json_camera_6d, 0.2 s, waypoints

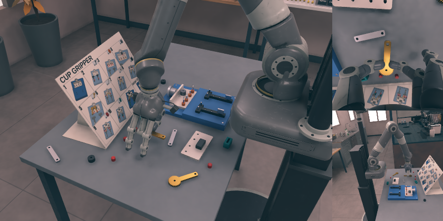R -55 79 1040, -1 79 61, -49 53 -69, 8, tips 0 -19 159, 30 98 175, 0 13 161, -30 98 175. Base. Camera 750, 0 -79 -61
{"arm": {"position": [-0.055, 0.079, 1.040], "rotation": [0.870, 0.309, -0.384, -0.493, 0.530, -0.690], "gripper": 0.008, "thumb": [0.000, -0.019, 0.159], "index": [0.030, 0.098, 0.175], "middle": [0.000, 0.013, 0.161], "ring": [-0.030, 0.098, 0.175]}, "base": [0.000, 0.000, 0.000]}

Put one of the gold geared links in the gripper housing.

{"arm": {"position": [-0.022, 0.044, 1.065], "rotation": [0.852, 0.322, -0.412, -0.523, 0.523, -0.673], "gripper": 0.000, "thumb": [0.000, -0.010, 0.153], "index": [0.030, 0.095, 0.176], "middle": [0.000, 0.000, 0.154], "ring": [-0.030, 0.095, 0.176]}, "base": [0.000, 0.000, 0.000]}
